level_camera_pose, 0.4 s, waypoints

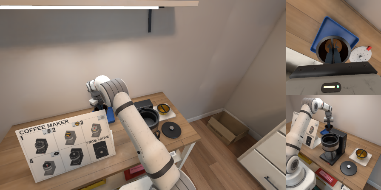R -332 631 622, 0 100 0, 55 0 84, 5. Base. Camera 731, 0 62 79, 100 0 0
R417658405500600500555500584005 B500500500

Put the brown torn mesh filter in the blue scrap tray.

R417669406500600500556500583000
